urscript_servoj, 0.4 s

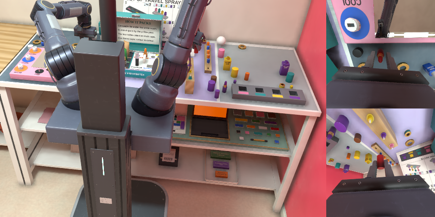R joints -12 19 -17 122 95 -27 -83, 479 -305 955, 50 -29 -81, 50 87 0, 20. L joints 26 70 44 54 -64 74 11, 637 283 817, 0 0 -100, 10 99 0, 32. Torso joints 512. Base. Camera -1074 -245 1749, 79 4 -61, 9 -100 5
servoj([-0.2179, 0.3235, -0.2933, 2.1310, 1.6646, -0.4790, -1.4526]) # right
rq_move(208) # right
servoj([0.4510, 1.2229, 0.7653, 0.9366, -1.1222, 1.2988, 0.1911]) # left
rq_move(181) # left
set_torso([0.512])
set_base([0.000, 0.000, 0.0000])

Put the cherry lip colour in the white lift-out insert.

rq_move(254) # right
servoj([0.4511, 1.2328, 0.7596, 0.9344, -1.1243, 1.2878, 0.1919]) # left
rq_move(197) # left
set_base([0.000, 0.000, -0.0003])
